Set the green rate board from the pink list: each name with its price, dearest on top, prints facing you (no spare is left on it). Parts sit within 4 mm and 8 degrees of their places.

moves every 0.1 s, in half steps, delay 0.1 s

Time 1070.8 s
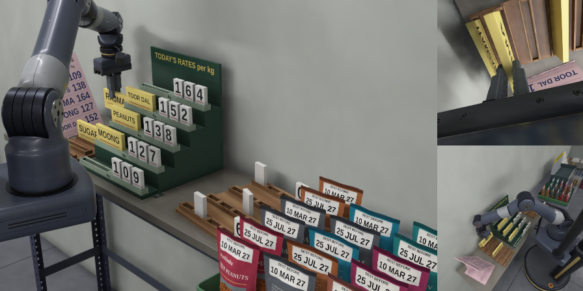C522 R414658751500600500427500432011e404567672

R510394465
R518402450
R534414440
R549434431
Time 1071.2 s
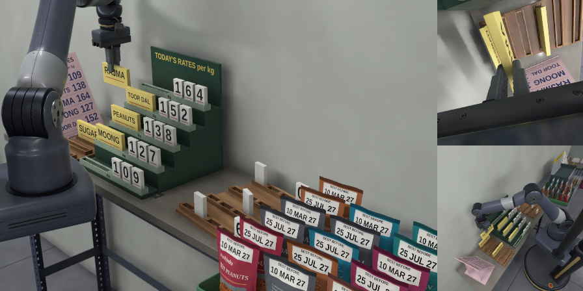C522 R417635744500600501427500432011e404556662

R567462430498502500500
R584486436
R594504441
R593512445
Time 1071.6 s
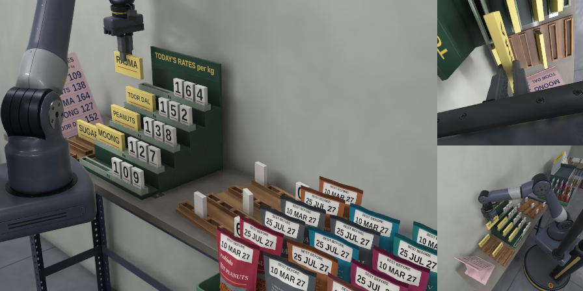C522 R433626728500600500426500432011e410546649

R578514453
R552516468
R528514481
hold
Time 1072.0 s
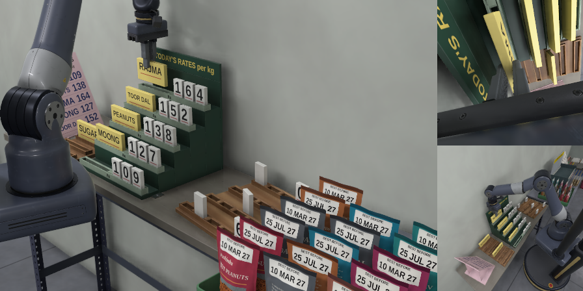C522 R447629721499600500426499432011e415546647

hold
hold
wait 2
R498502498
R498506500
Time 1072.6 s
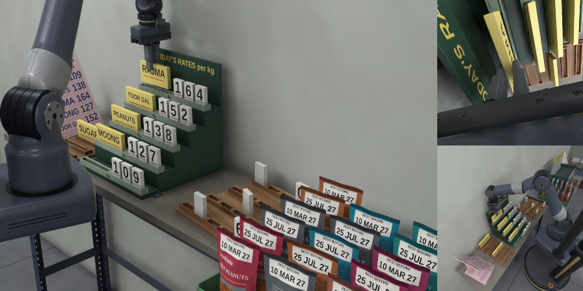C522 R449630720500600500426500432011e415546647

R498510500
R498510500
R498508500
R500508498
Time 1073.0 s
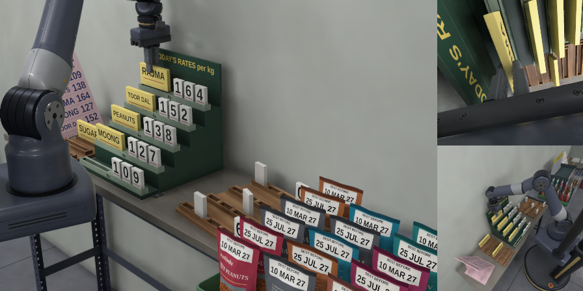C522 R448633720500600500426499432011e415547647

R500508498
R500510498
R498508498
R498508498
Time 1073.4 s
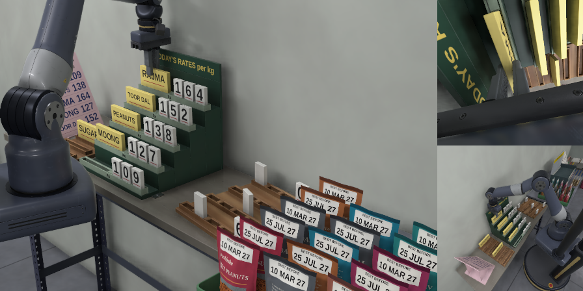C522 R448634720500600500426500432011e416547648

R500508498
R500508498
R500504496
hold
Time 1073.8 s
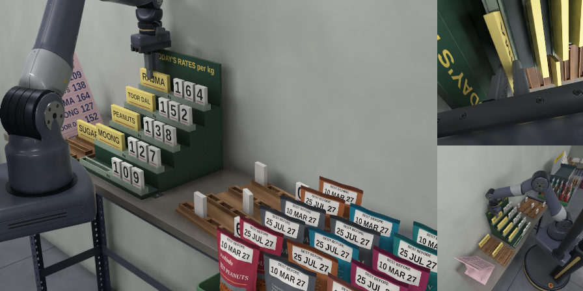C522 R448637720500600500426500432011e416547648

hold
R500500498500500500516
hold
hold
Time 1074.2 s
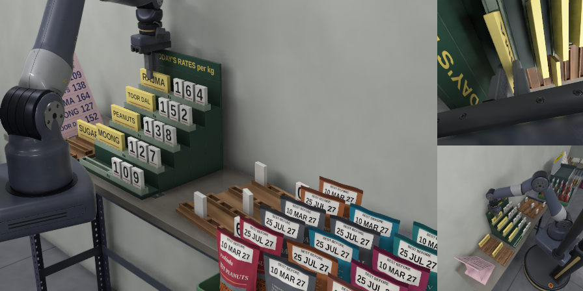C522 R448637720500600500426500432021e416548649

hold
R498490498
R498472500
R489458509500500500509
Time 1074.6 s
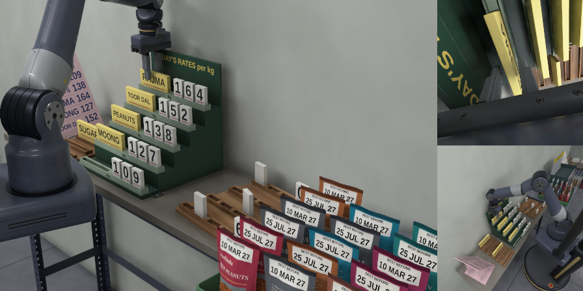C522 R448636720500600500426499432027e416547648

R473456523
R452472543
R438498559
R438530565
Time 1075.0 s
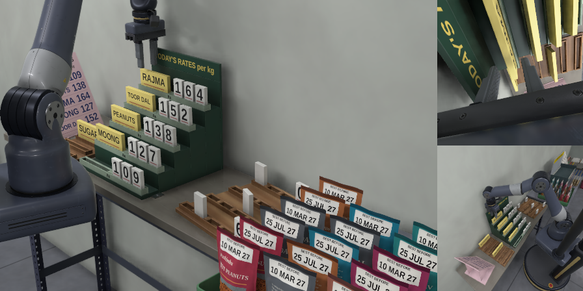C522 R441629728500600500426500432036e412549652

R444556562502500500500
R453576557504500499500
R461586554507500495500
R468590550507500493500
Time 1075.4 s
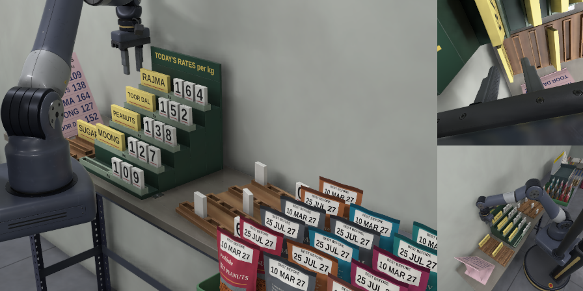C522 R429642741501600501426501432036e409558664

R472592549509500493500
R476590551509498493500
R479586554507498493500
R486572547505500495500
